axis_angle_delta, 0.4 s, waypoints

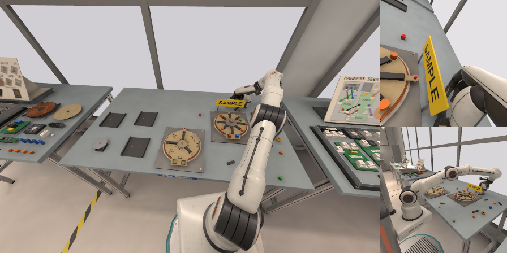R 745 -330 23, -1 0 -100, 78 63 -1, 12, tips 24 42 155, 25 91 157, 9 61 105, -14 57 94, -30 56 84. Base. Head -8 47. Camera 21 143 631, 68 -9 -73, -14 -99 0

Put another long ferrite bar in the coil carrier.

position: 0.0 0.2 -2.6; rotation: 0.12 -0.86 -0.50 0.7; gripper: 1.2; thumb: 0.0 0.1 0.0; index: 0.0 -0.1 0.0; middle: 0.0 0.1 0.0; little: 0.0 0.0 0.0
base: 0.0 0.0 0.0
head: 0.1 0.1
